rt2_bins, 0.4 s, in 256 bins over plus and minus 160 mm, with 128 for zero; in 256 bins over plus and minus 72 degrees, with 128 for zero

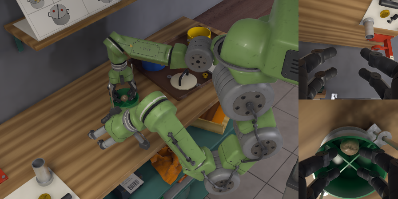R 632 -16 56, 0 0 -100, -69 -72 0, 32, tips 18 -23 146, 18 24 146, -18 22 146, -18 -22 146. L 421 322 276, 75 1 -67, -2 100 0, 35, tips 18 26 147, 18 -26 146, -18 -26 146, -18 26 146. Base. Camera -103 784 997, 45 -59 -67, -83 -56 -6

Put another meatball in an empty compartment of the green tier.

0 128 128 142 128 128 128 191 128 128 128 128 128 128 128 128 128 128 128 128 128 128 128 128 128 128 182 128 128 128 128 128 128 128 128 128 128 128 128 128 128 128
